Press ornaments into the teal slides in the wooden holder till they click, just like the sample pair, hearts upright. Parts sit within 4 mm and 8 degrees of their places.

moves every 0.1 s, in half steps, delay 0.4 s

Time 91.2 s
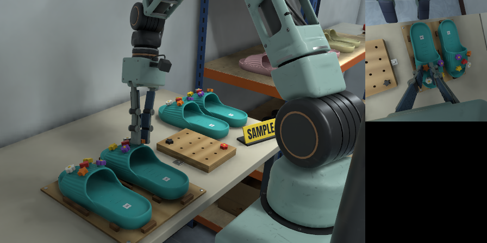C525 R482611465498592462440469427020e527494435

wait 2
R498498501
R500494503
R502484506
R501476512
R496470515
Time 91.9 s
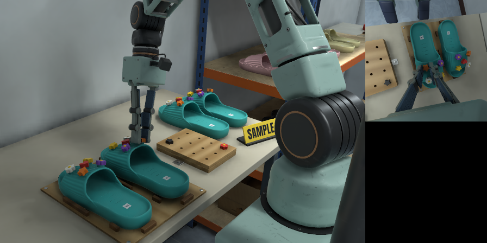C525 R482611466498592462440469427020e527494435

R495470516
R496480511
hold
hold
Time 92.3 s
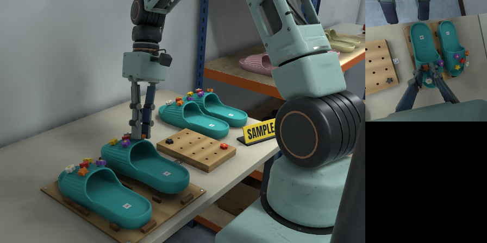C525 R482608467498592462440469427020e527493435

hold
R505508486
R508516474498498501500
R505520476
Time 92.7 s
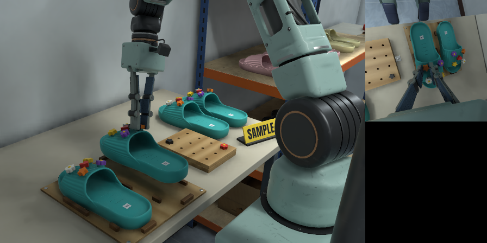C525 R481604469498592462440469427020e527493435

R502522489500500500500
R500522497
R502520499
R500516500
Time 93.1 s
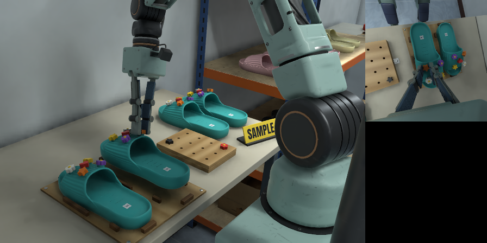C525 R482606466498592462440468426020e528493434

R500512500
hold
hold
hold
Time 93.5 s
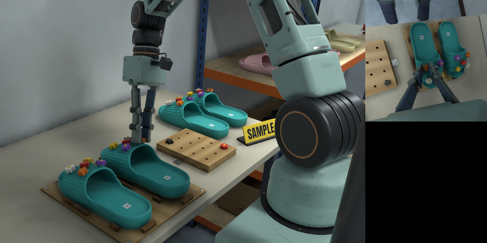C525 R482611465498592462440468426020e527493435

R500502500
R500504500
hold
hold
hold
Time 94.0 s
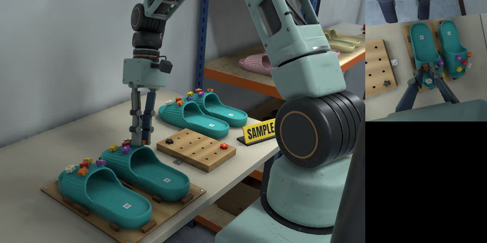C525 R482612465498592462440468426020e527494436

R500500500500500500510
R500500500500500500506
hold
hold
R501494504
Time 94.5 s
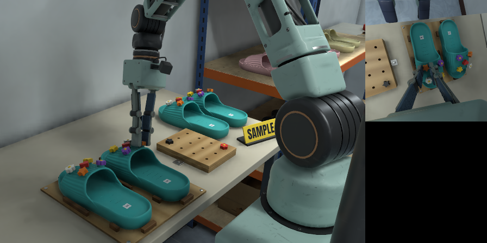C525 R482613465498592462440468426020e527494436

R500480510
R500476510
hold
R501498502
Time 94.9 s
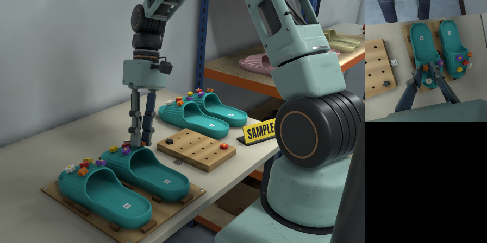C525 R482612465498592462440468426026e527494436

hold
hold
R500468503500500500540
R500434507500500500540
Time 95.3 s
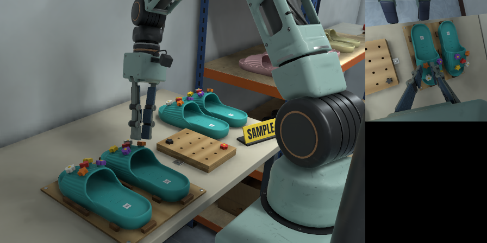C525 R482609467498592462440468426026e527494435

R502418506500500500540
R501418502500500500535
R500430500
R500448500
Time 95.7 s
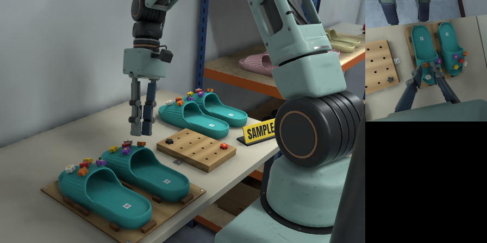C525 R482604467498592462440468426030e528493434

R500472500
R500490500
hold
hold
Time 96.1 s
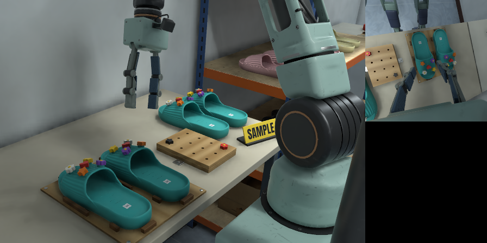C525 R483588468498593462440469426070e532488429

hold
hold
hold
hold
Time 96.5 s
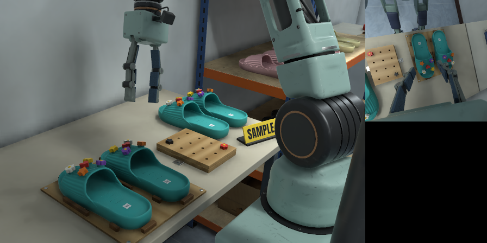C525 R483586468498593462440468426070e532487428

hold
hold
hold
hold
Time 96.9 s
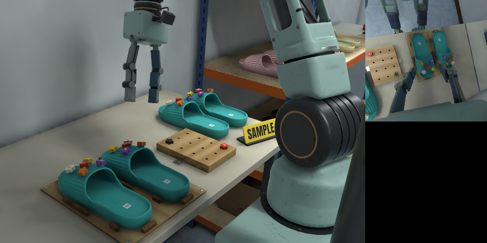C525 R483586468498592462440468426070e532487428

hold
hold
hold
hold
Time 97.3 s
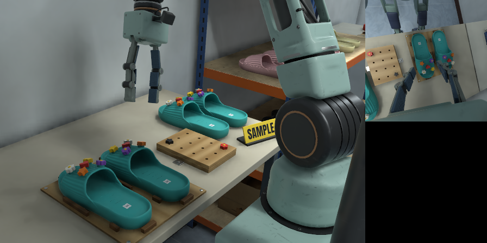C525 R483586468498592462440468426070e532487428

done
